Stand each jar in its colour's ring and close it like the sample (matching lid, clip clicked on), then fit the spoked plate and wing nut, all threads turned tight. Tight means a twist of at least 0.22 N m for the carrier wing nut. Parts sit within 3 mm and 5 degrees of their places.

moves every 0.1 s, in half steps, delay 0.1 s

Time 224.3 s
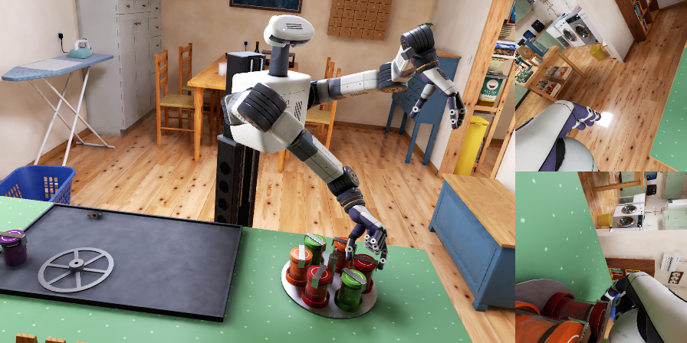C525 R588653453476571434594500466045t515506625i515588626m507545563r490543556l478541551e512565483 L634569510500600500424500565096t515512623i521394624m504394625r487393622l472396602e631558599

R499498498505500498500t500499500i500500499m500500506r500499504l500499503
R498494496519502494500m500500506r500497504l501498503
R497492493530502489500i500499500m500500505r500498504l501498503
R497490493536500486500t500501500m500500504r500499505l501499503
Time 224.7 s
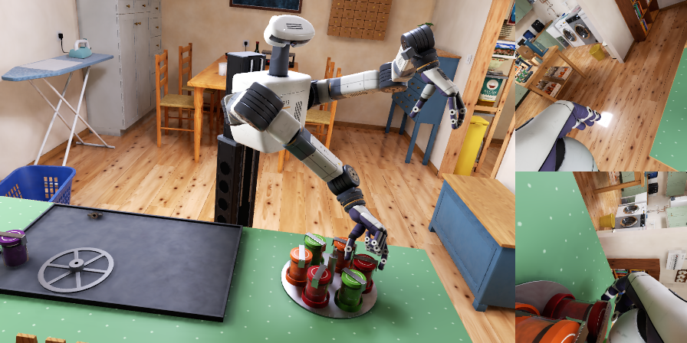C525 R588652452478579442594500465048t515503625i515589625m507544572r490540562l479539556e508564482 L634569510500600500424500565096t515512623i521394624m504394625r487393622l472396602e631558599

R497492493536498486500
R497492493534500487500l500500502
R499494492534500487500
R499496492534500487500
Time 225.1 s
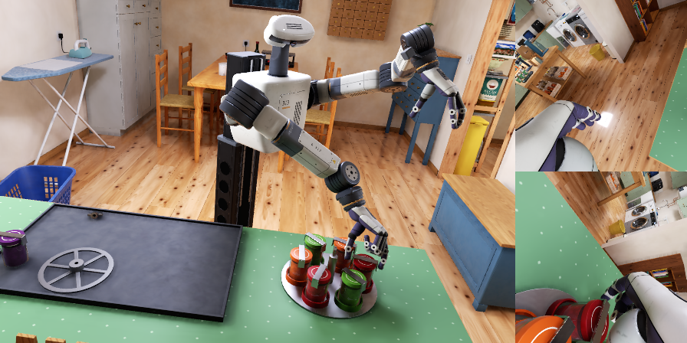C525 R587651452485591461594501465047t515504625i515589626m507544574r490540566l479539559e501564482 L634569510500600500424500565096t515512623i521394624m504394625r487393622l472396602e631558599

R497498493534500487500
R498498495536500486500
R498498495536500486500t500511500i500489500
R497498493536500486500t500504500i500496500l500501500e480520494
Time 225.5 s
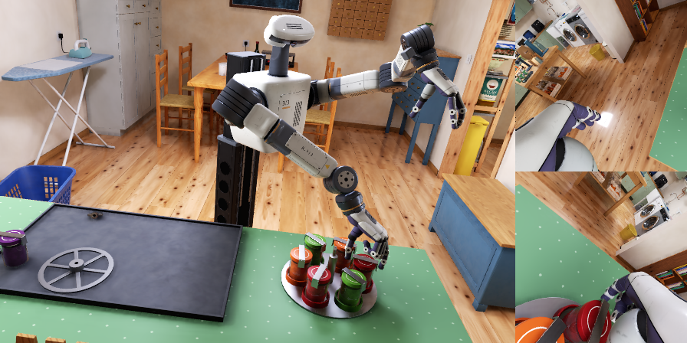C525 R587651451494599485594500466047t515505625i515589626m507544574r490540566l479538559e497564481 L634569510500600500424500565096t515512623i521394624m504394625r487393622l472396602e631558599

R498500495526500490500t500515499i501486499m500500498r500500498l500501499e482520495
R499500498513500494500t502528496i503473496m500500497r500500497l501500497
Rt502537493i503464493m500500497r500500497l501501497
Ri503465493m500500497r500500497
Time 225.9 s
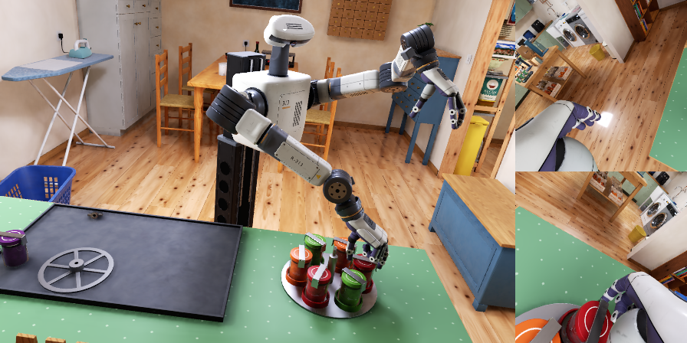C525 R587651451500600499594500466039t515510624i515584625m507544571r490540563l479539557e493567480 L634569510500600500424500565096t515512623i521394624m504394625r487393622l472396602e632558599

Rt503539491i504462491m500500497r500500497l500500498
R500500500m500500497r500500497l500500498
Rm500500497r500500497l500500498
hold
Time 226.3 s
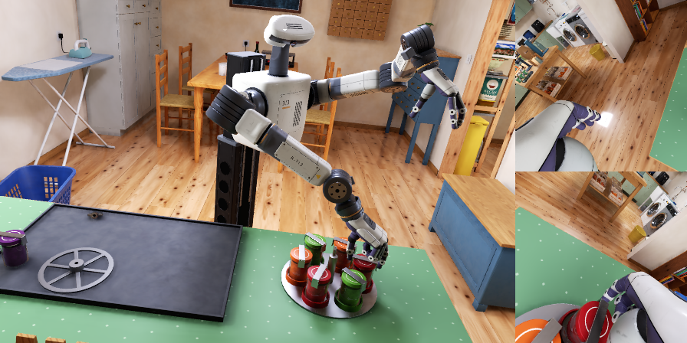C525 R587651451500600499594500466039t515510625i515584626m507544567r490540560l479540554e493567480 L634569510500600500424500565096t515512623i521394624m504394625r487393622l472396602e632558599

R499502503502500499500m500500497r500501498l500501498e505492502
R499506503e508488503
R499514503e512492501
R499522503m500501498r499501498l500501499e511500500
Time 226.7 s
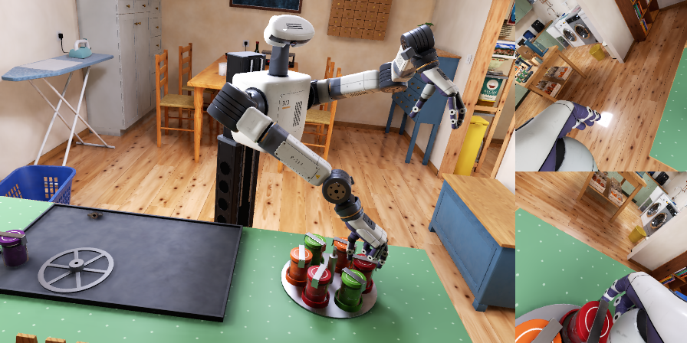C525 R587651451500600500594500466039t515510625i515584626m507544564r491541558l478541552e494566481 L634569510500600500424500565096t515512623i521394624m504394625r487393622l472396602e631558599

R498528501e513504499
R498534501e510510498
R498540501r500502499
R497542499
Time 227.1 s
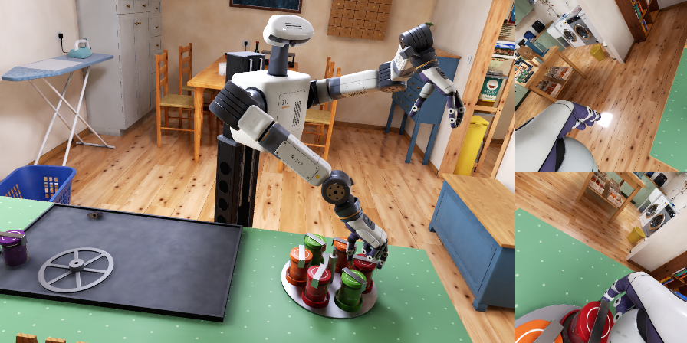C525 R587652451501600499594498466040t513509624i515583625m507545563r490542556l478542551e495565481 L634569511500600500424500565096t515512623i521394624m504394625r487393622l472396602e632558599

hold
R496532500
R496520500
R496510500
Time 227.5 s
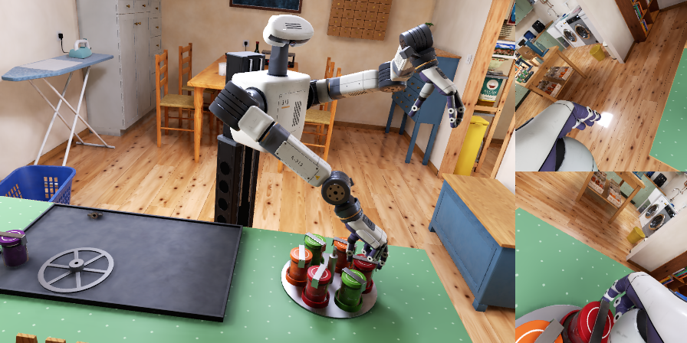C525 R587652451501600499594499466040t513509624i515583625m507545563r490543556l478542551e496566481 L634569511500600500424500565096t515512623i521394624m504394625r487393622l472396602e632558599

R496500502
R496492502
R498486501
R498486501
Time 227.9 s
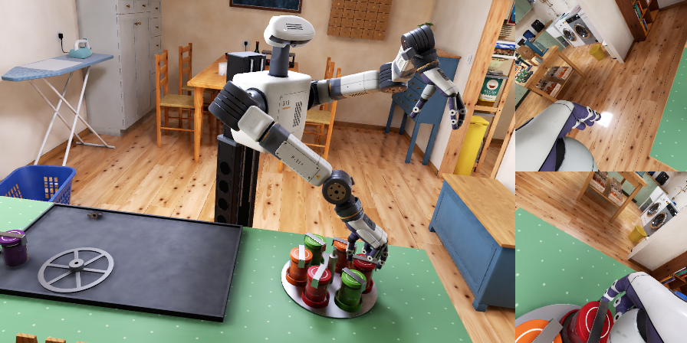C525 R587651451500600500594500466039t514510624i515583625m507545563r490543556l478542551e494565481 L635570510500600500424500565096t515512623i521394624m504394625r487393622l472396602e631558599

R499490503
hold
hold
hold
R498500501
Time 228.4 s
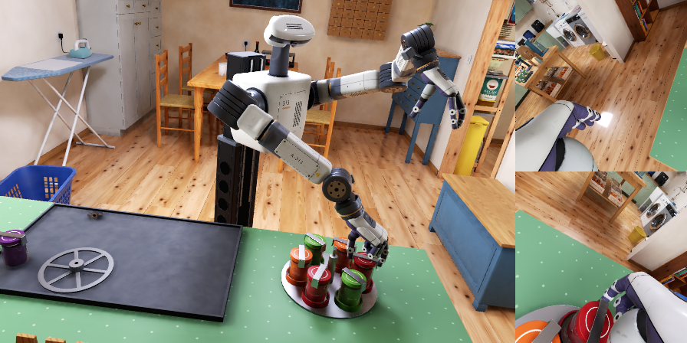C525 R587650451500600500594500466039t514510624i515583625m507545563r490543556l478542551e494564481 L634569510500600500424500565096t515512623i521394624m504394625r487393622l472396602e631558599

R498504501
R498506501
Rt502530495i503471495
Rt501510499i501490499
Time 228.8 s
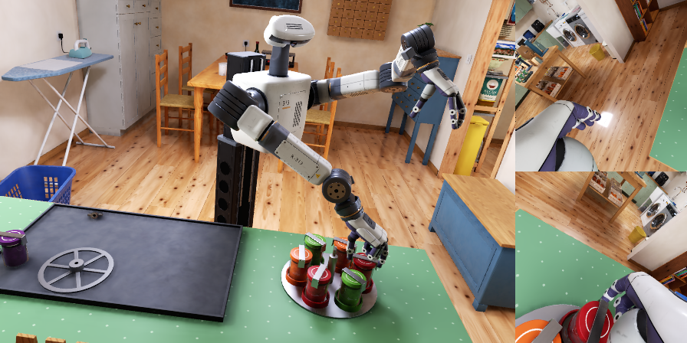C525 R587651451500600500594500466039t514510624i515583625m507545563r490543556l478542551e494565481 L634570510500600500424500565096t515512623i521394624m504394625r487393622l472396602e631558599

Rt500499500i500501500
Rt500497500i499503500
Rt500495500i500504500
Rt501491500i500509500m500499505r500498504l501498502
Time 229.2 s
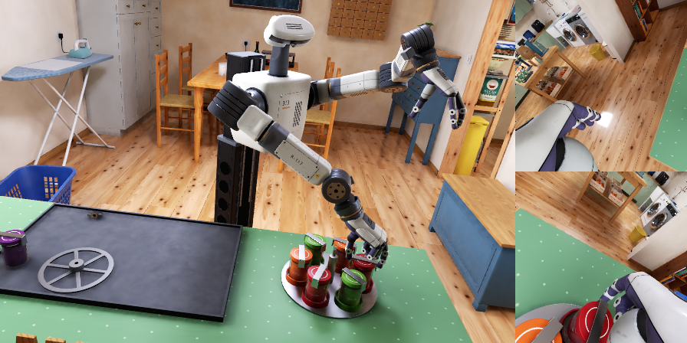C525 R587650451500600500594500466045t514506624i515588625m507545563r490543556l478542551e494565481 L634569510500600500424500565096t515512623i521394624m504394625r487393622l472396602e631558599

Rt501494500i500507500m500499506l500499503
Rt500498500i499501500m500500506r500498507l500498506
R500484500t500511500i499489500m499500507r500499507l501499506
R498456501i500488500l501499505
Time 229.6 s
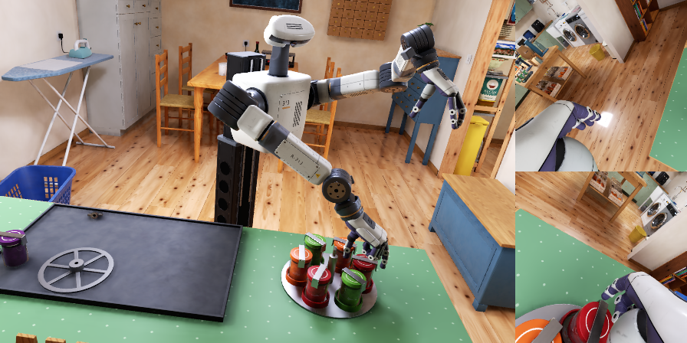C525 R587650451500600500594500466048t515504625i515590626m506544571r490540563l478539557e494564481 L634570510500600500424500565096t515512623i521394624m504394625r487393622l472396602e631558599

R485428500500502500500t500511500i500489500
R461412500t501503500i501497500m500500501
R431424498500502500500t501515498i501485498m500500498r500500498l500500498
R403458498500504500500t500502500i500498500m500500501r500500501l501500500
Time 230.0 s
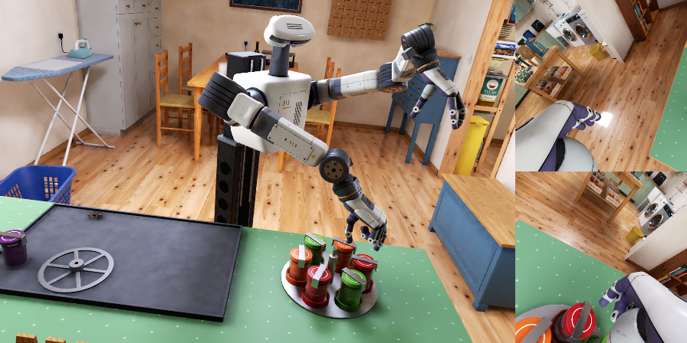C525 R582635451500600500594500465034t515513625i515580626m506544574r490540566l479539560e487560483 L635570510500600500424500565096t515512623i521394624m504394625r487393622l472396602e631558599

R385488497500506500500t500507499i500492499m501500500r500500501l500500499
R383506498t500495501i500505501m500500501l500500501
R383514498501504502500i500504500
R381516498501504502500t500496500
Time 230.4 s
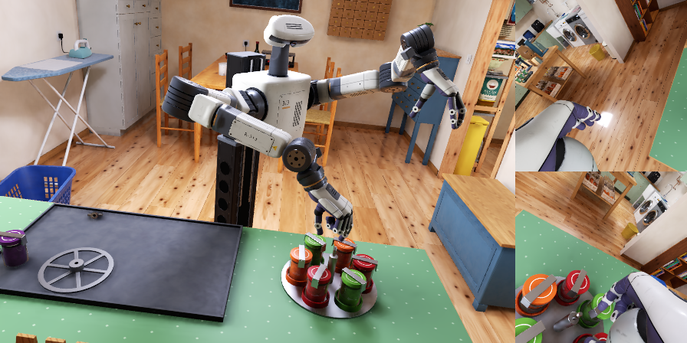C525 R555633450500600500592499461028t515517625i515576625m506544574r490540566l479539559e458569489 L634569510500600500424500565096t515512623i521394624m504394625r487393622l472396602e631558599

R382514500501504502500
R384516499501504502500e413674554
R383516498501506502500e439684564
R380516497501506502500e457658572
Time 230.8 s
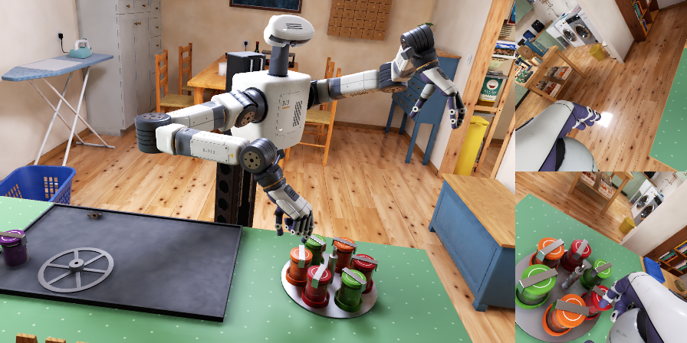C525 R535636450501600500591499459031t515515624i515578625m506544574r490540566l479539560e442592496 L634569510500600500424500565096t515512623i521394624m504394625r487393622l472396602e632558599

R378516496501506502500e470618570
R377516498501504502500e476586568
R376514496501504502500
R378514496501506502500
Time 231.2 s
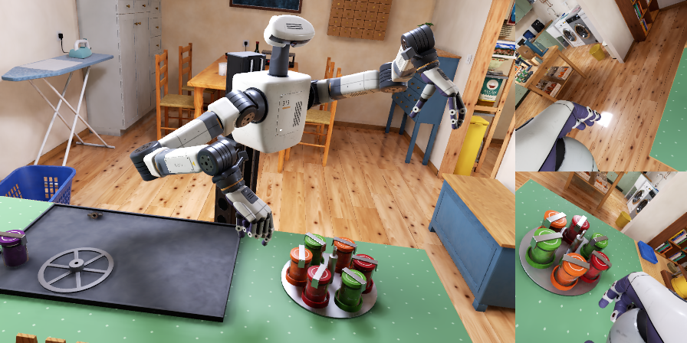C525 R510639450501600500590499456031t515515624i515578625m506544574r490540566l479539560e435620510 L634569510500600500424500565096t515512623i521394624m504394625r487393622l472396602e632558599

R378514496499506503500
R378514497499506503500
R378514497
R378514497501504502500
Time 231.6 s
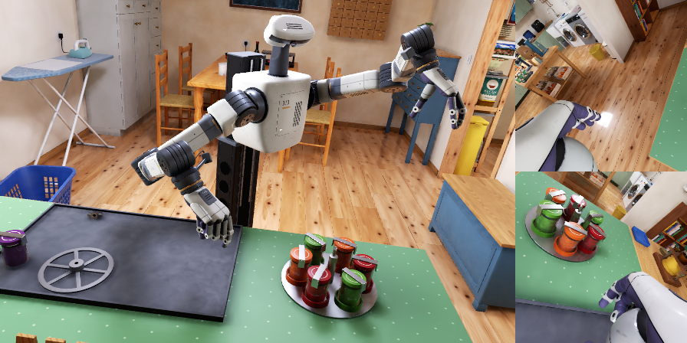C525 R486642449501600500588499452031t515515624i515578625m506544574r490540566l479539560e432630522 L634569510500600500424500565096t515512623i521394624m504394625r487393622l472396602e632558599

R378514497501506502500e483502532
R378514497501506502500
R380512497501504502500
R380514497501504502500
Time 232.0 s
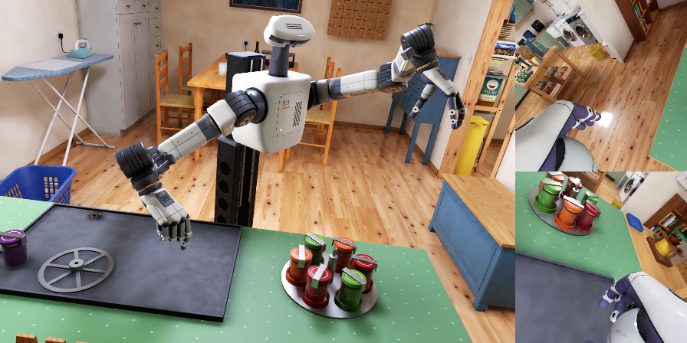C525 R461645448501600500586499449031t515515624i515578625m506544574r490540566l479539560e429632529 L634569510500600500424500565096t515512623i521394624m504394625r487393622l472396602e631558599

R380514497499506503500
R380514497499506503500
R381514498501504502500
R381514498501504502500
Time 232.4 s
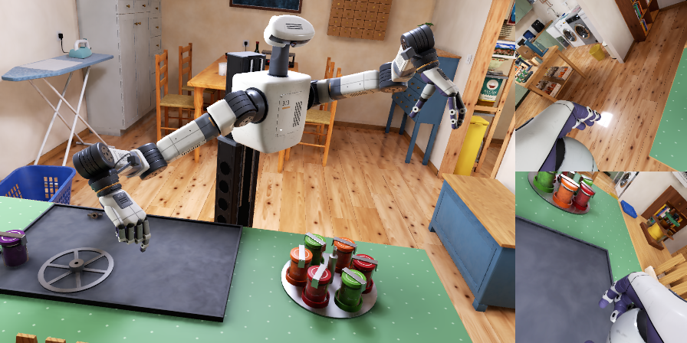C525 R436648447500600500584500446031t515515624i515578625m506544574r490540566l479539560e427630531 L634569510500600500424500565096t515512623i521394624m504394625r487393622l472396602e631558599

R383514498500506500500
R386512496
R398512497499504503500
R416510498499504503500
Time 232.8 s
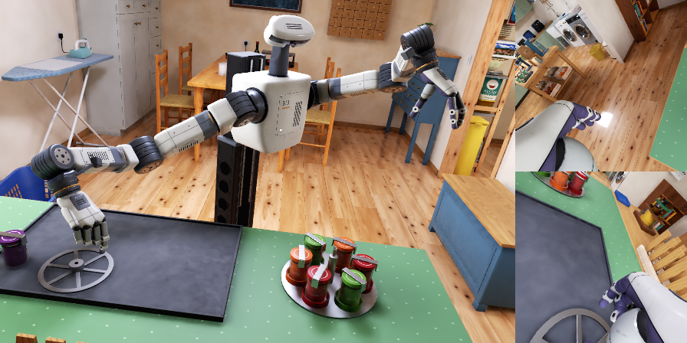C525 R412651447501600500583499444031t515515624i515578625m506544574r490540566l479539560e425623528 L634569510500600500424500565096t515512623i521394624m504394625r487393622l472396602e631558599

R445506498
R475502498
hold
hold
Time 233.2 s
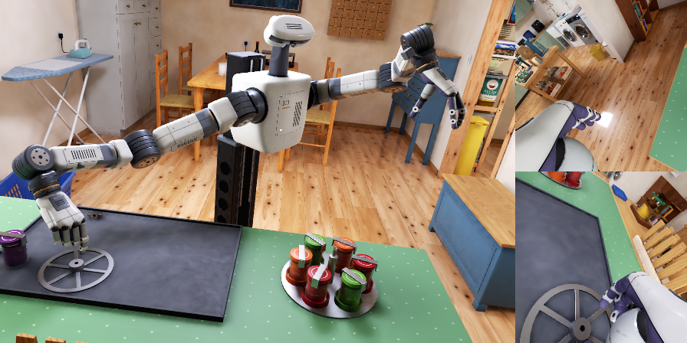C525 R403652447501600500582499443031t515515624i515578625m506544574r490540566l479539560e425617523 L634569510500600500424500565096t515512623i521394624m504394625r487393622l472396602e631558599

hold
R499518498501500502500
R499536498
R499550498
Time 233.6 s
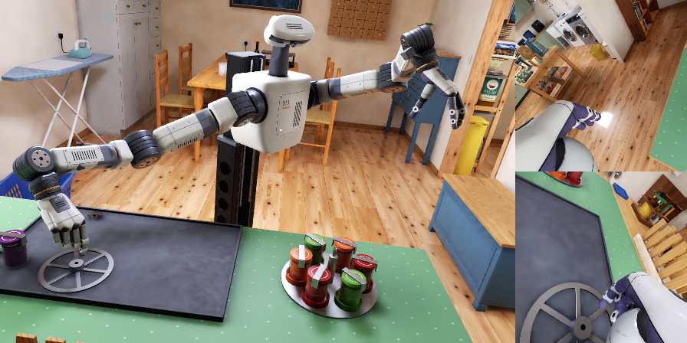C525 R403655446500600500582500443031t515515624i515578625m506544574r490540566l479539560e425617523 L634569510500600500424500565096t515512623i521394624m504394625r487393622l472396602e631558599

R499554498t500506500i500494500
R499548498t500512500i500488500
R500536500t500512500i500489500
R500520500t500510500i500489500
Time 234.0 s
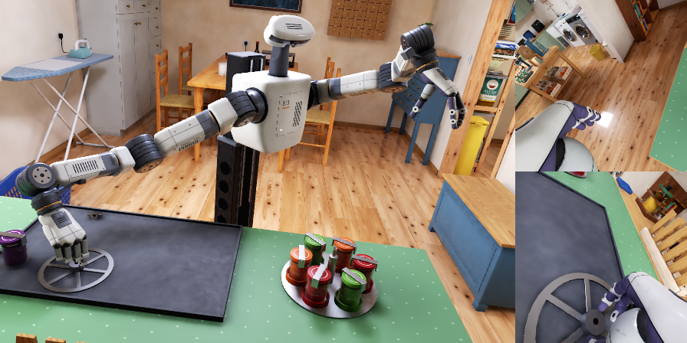C525 R403665446500600500582500443019t515523624i515571625m506544574r490540566l479539560e426620523 L634569510500600500424500565096t515512623i521394624m504394625r487393622l472396602e631558599

Rt500501499i500496499
R500502500t501511497i502486496m500500498r500500497l500500498
Rt502520493i503477492m500500497l501500497
Rt502523493i503476492m500500497r500500497
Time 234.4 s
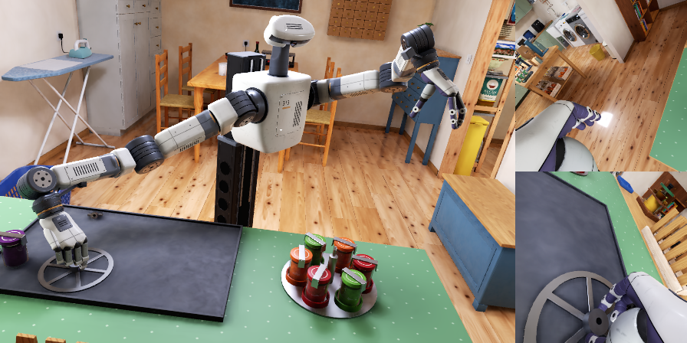C525 R403666446500600500582500443016t515525624i515569625m506544573r490540565l478539558e427621522 L634569510500600500424500565096t515512623i521394624m504394625r487393622l472396602e631558599

Rt502525492i504475491m500500497r500500497l501501497
Rt502521494i504478493m500500497r500500497
R513494501t501512497i502487497m500500497r500500497l500500498e496504515
R538482501t502510498i502489498m500500497r500500497l500500498
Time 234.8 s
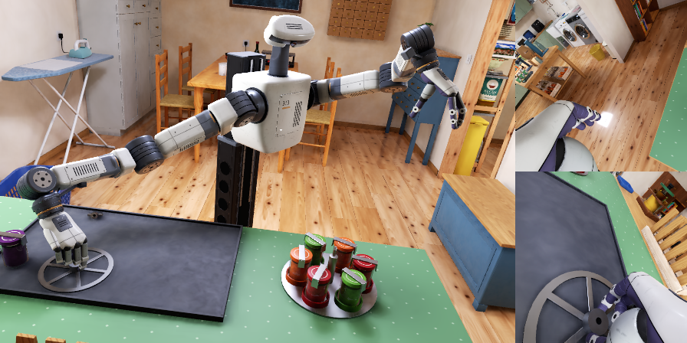C525 R403666446500600500582500443015t515525624i515568625m506544569r490540561l479540555e427621522 L634569510500600500424500565096t515512623i521394624m504394625r487393622l472396602e631558599

R569472502m500500497l500500498
R595468501m500500497r500501497l500501498
R611470503500498500500
R615472501t501514496i502486496m500501498l500501499
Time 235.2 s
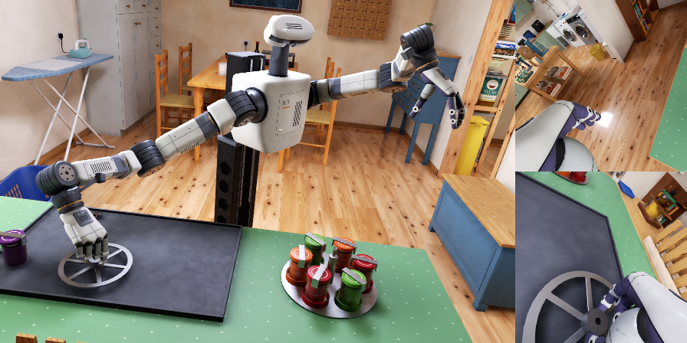C525 R418661447499600500582501443016t515525624i516568626m506544565r490541558l479540552e426627530 L634569510500600500424500565096t515512623i521394624m504394625r487393622l472396602e631558599

R615474501t501517496i502484496r499501499l500501499
R615474501499498498500t501519495i502481494
R615476503t501521494i502479493r500501499
R617474502t502524493i503476492r500502499
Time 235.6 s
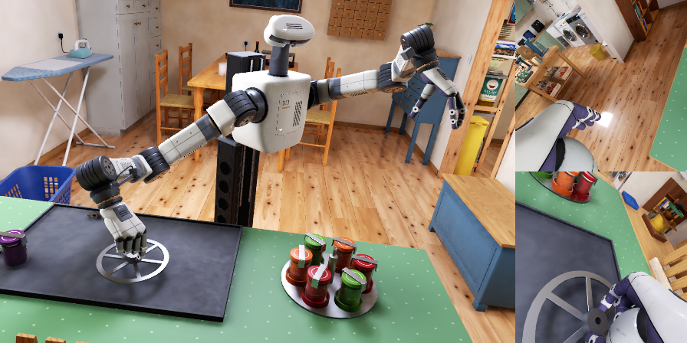C525 R441656447499600500583501444016t515525624i515568625m506545563r490542556l478541551e429634534 L634569510500600500424500565096t515512623i521394624m504394625r487393622l472396602e631558599

R615474503502498499500t502525492i504476492
R615474501
R615474501499498498500e508496479
R615474501499498498500
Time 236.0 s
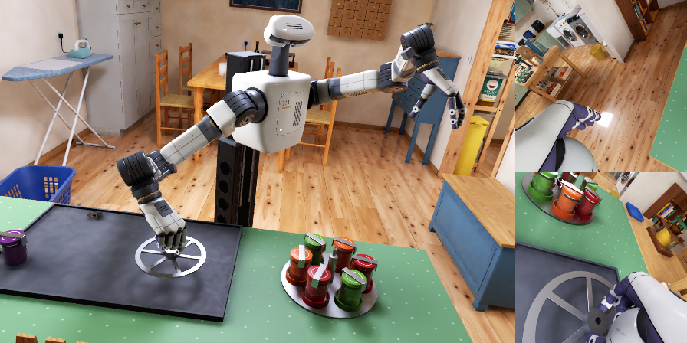C525 R465651448498600500583502445016t515526624i515568625m506545563r490543556l478541551e431636532 L634569510500600500424500565096t515512623i521394624m504394625r487393622l472396602e631558599

R614476504
R615476503
R615474501499498498500
R615474501
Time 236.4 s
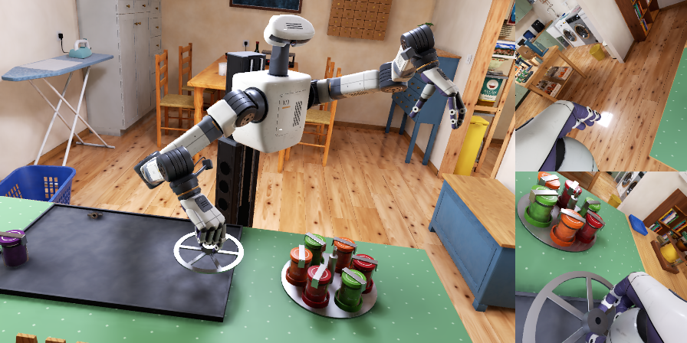C525 R489646449499600500584501446015t515526624i515568625m506545563r490543556l478541551e433634525 L634569510500600500424500565096t515512623i521394624m504394625r487393622l472396602e632558599

R617474502499498498500
R615474503
R613474502500498500500e516438434
R615474501e518420428
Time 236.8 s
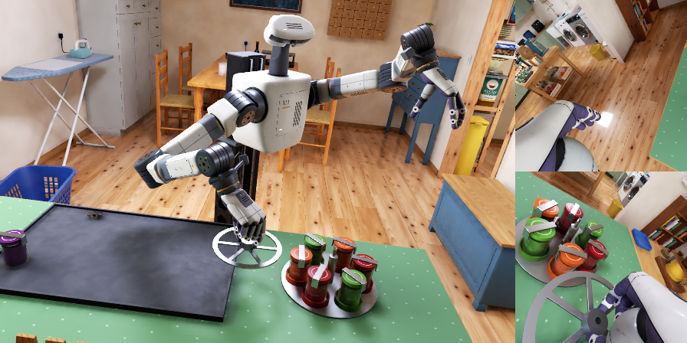C525 R513641450499600500585501447015t515526624i515568625m506545563r490543556l478541551e437627513 L634569510500600500424500565096t515512623i521394624m504394625r487393622l472396602e632558599

R604478502501498497500e519412435
R586480501501498497500
R571484501
R562484501499498498500
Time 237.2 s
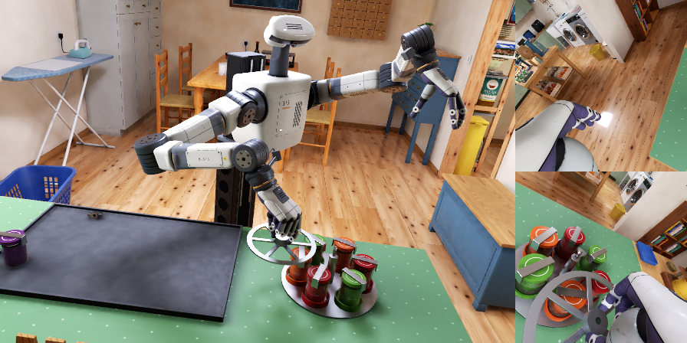C525 R535637451499600501586502448015t515526624i515568625m506545563r490543556l478541551e442603498 L634570510500600500424500565096t515512623i521394624m504394625r487393622l472396602e631558599

R552486499
R545486497e540316482
R543488498e551374486
R546490499
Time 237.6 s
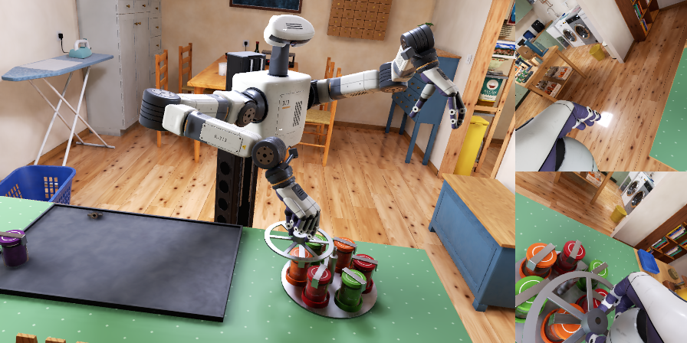C525 R543635451499600500586501449015t515526624i515568625m506545563r490543556l478541551e446575494 L634569510500600500424500565096t515512623i521394624m504394625r487393622l472396602e631558599

R546490499
R561490499
R586492501
R591506503500498500500
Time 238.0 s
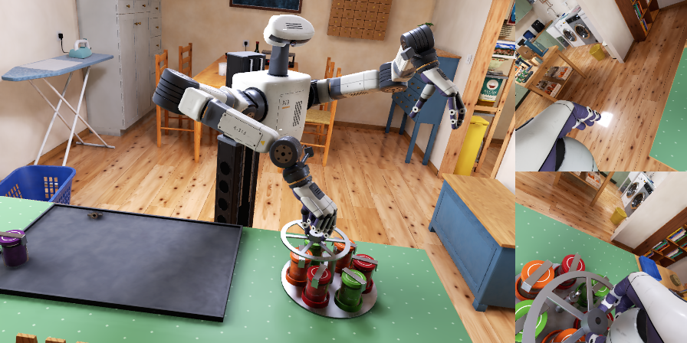C525 R557633451499600500586501449015t515526624i515568625m506545563r490543556l478541551e463558490 L634569510500600500424500565096t515512623i521394624m504394625r487393622l472396602e632558599

R569526502t501524492
R535530500
R511516500
hold
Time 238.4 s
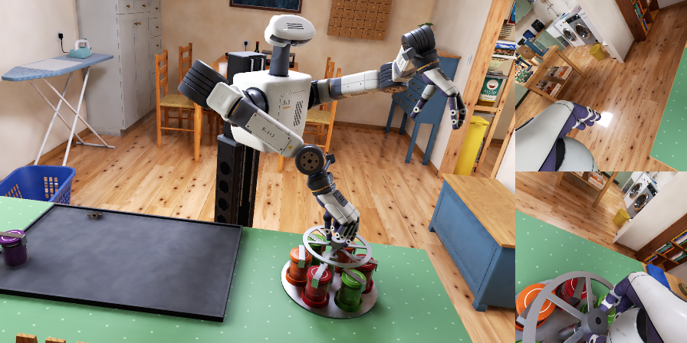C525 R567638452499600501586501450015t514526624i515568625m506545563r490543556l478541551e474555487 L635570510500600500424500565096t515512623i521394624m504394625r487393622l472396602e632558599

hold
hold
R499520503497504499500
R495538504497508499500
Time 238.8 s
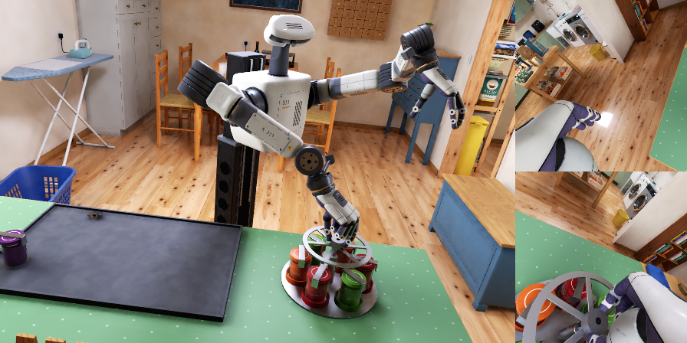C525 R567638452499600500586501449015t514526624i515568625m506545563r490543556l478541551e475555487 L634569510500600500424500565096t515512623i521394624m504394625r487393622l472396602e632558599

R496544506499506498500
R499538503
R500522500
hold
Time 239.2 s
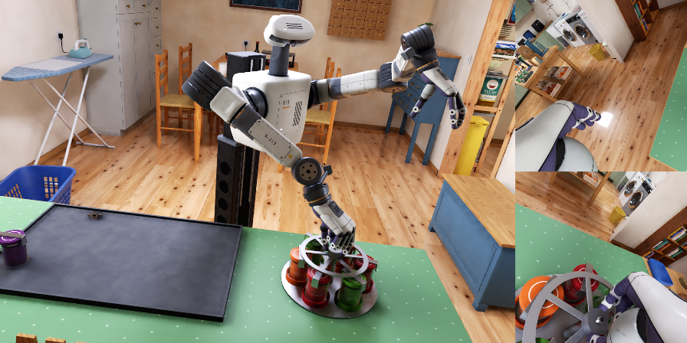C525 R567646452501600499584499446015t514526624i515568625m506545563r490543556l478541551e478556486 L634569510500600500424500565096t515512623i521394624m504394625r487393622l472396602e632558599

R498504501
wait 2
Rt501512497i502487497
R498502501t500499500i500499500
Rt500498500i500502500
Rt500496500i500504500
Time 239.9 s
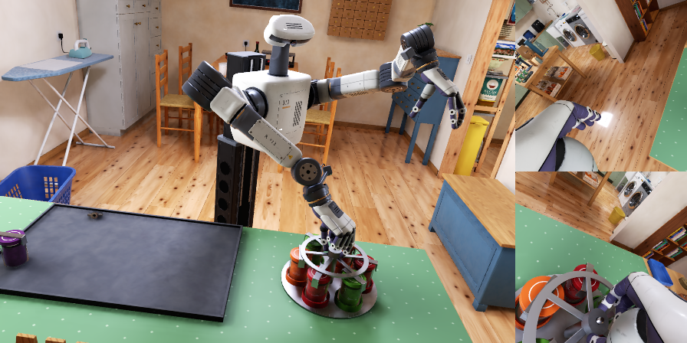C525 R567646452501600499584499446018t513525624i514570626m506545563r490543556l478541551e478556486 L634569510500600500424500565096t515512623i521394624m504394625r487393622l472396602e632558599

Rt500494500i500506500m500499503r500499502l500499501
Rt501494500i501505500m500499506r500496504l500499504
Ri500502500m500500506r500499505l500499503
Rt501499501m500500506r500499503l501499505e497506499
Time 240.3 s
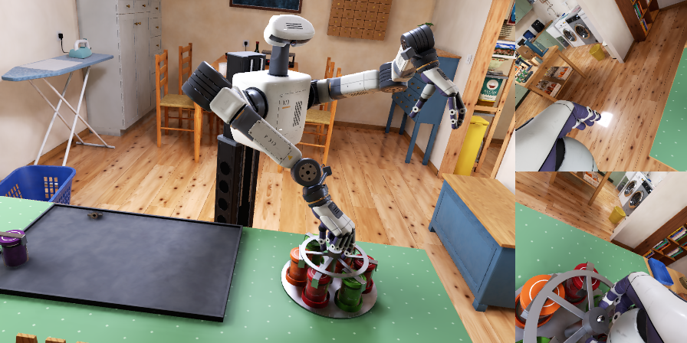C525 R566646452500600500584499446026t514519624i515576625m506544568r490541559l478540554e477556486 L634569510500600500424500565096t515512623i521394624m504394625r487393622l472396602e632558599

Rm500500505r500501504l501499504e487522495
Rm500499503l501499504e476538491
Rm500500502r500500503l500500502e476542491
Re477542493
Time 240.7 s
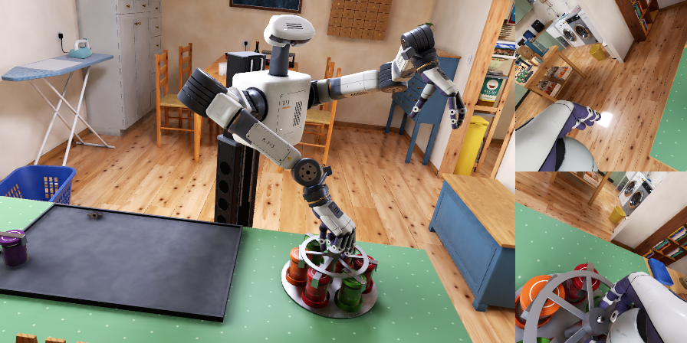C525 R566646452500600500584499446026t515518625i515576625m506543573r490541563l479539559e475560485 L634569510500600500424500565096t515512623i521394624m504394625r487393622l472396602e632558599

R498482501t500493500i500507500r500500502l500500501e475530498
R493456503r500499501
R470440511498498501500r500499501
R440442522
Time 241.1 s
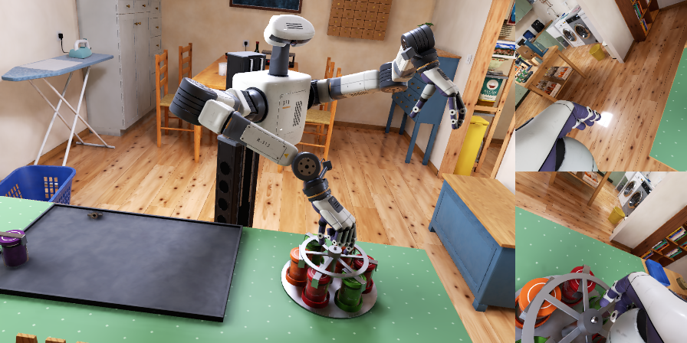C525 R565640453500600499584499446035t514513625i514582626m506544574r490540566l478539560e469565485 L634570510500600500424500565096t515512623i521394624m504394625r487393622l472396602e632558599

R412462533497498503500
R399488539497496503500
R398506541497494503500
R400516540e417696565
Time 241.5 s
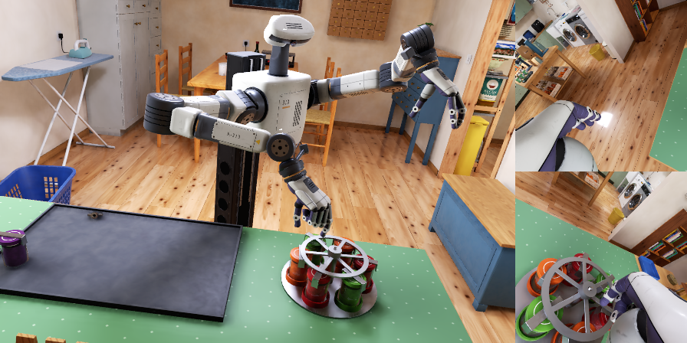C525 R547634459499600497586499448036t514512625i514582625m506544574r490540566l478539560e449577492 L634569510500600500424500565096t515512623i521394624m504394625r487393622l472396602e632558599

R400518540497496503500e443686578
R395518540495496504500
R393516541495496504500
R393516541496496506500
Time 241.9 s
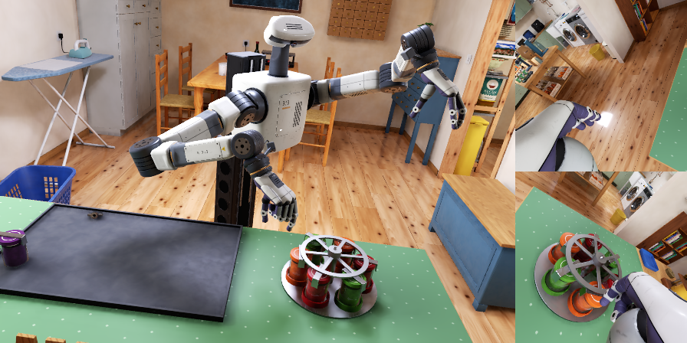C525 R526637467498600494587498451036t514512625i514582625m506544574r490540566l478539560e435615507 L634570510500600500424500565096t515512623i521394624m504394625r487393622l472396602e631558599

R393516541496494506500
R393516541496494506500e475558610
R393518541494494505500e479546615
R392516542492492506500
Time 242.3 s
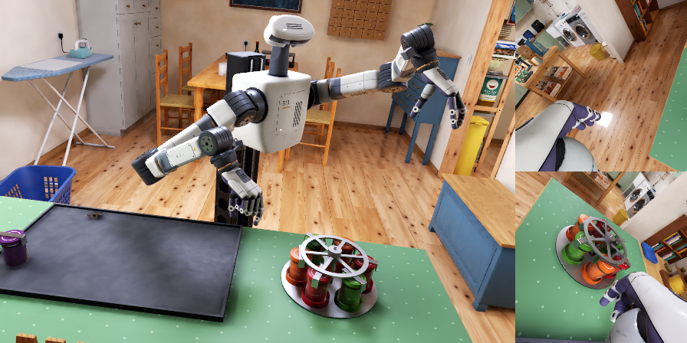C525 R504640475496599490589499454036t514512625i514582625m506544574r490540566l478539560e430633529 L634569510500600500424500565096t515512623i521394624m504394625r487393622l472396602e631558599

R392516542490490507500
R393516541490488507500
R393516541488488508500
R393516541488488508500
